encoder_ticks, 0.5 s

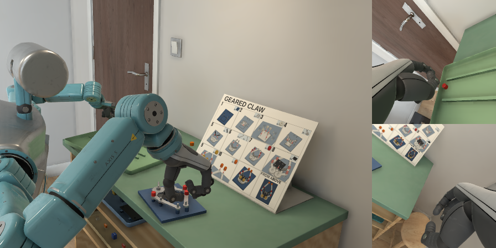R joints 139 83 -81 113 95 -90 23, 490 -392 208, 1 0 -100, 99 15 1, 8, tips 18 30 107, 18 63 108, 6 43 74. L joints 107 103 -81 123 46 -91 83, 436 599 67, 6 19 -98, -39 -90 -20, 0, tips 33 -78 94, 29 -110 122, 5 -40 64. Torso joints 110. Base. Camera 272 -1008 574, 30 90 -30, 95 -30 5
3633,2996,1129,3339,3124,1027,2314,8,18,30,107,18,63,108,6,43,74,3260,3222,1129,3444,2568,1009,2995,0,33,-78,94,29,-110,122,5,-40,64,110,0,0,2048

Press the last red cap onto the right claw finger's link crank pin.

3632,2996,1129,3340,3123,1027,2314,8,18,30,107,18,63,108,6,43,74,3231,3230,1093,3439,2533,1037,3060,0,33,-78,94,29,-110,122,5,-40,64,110,0,0,2048
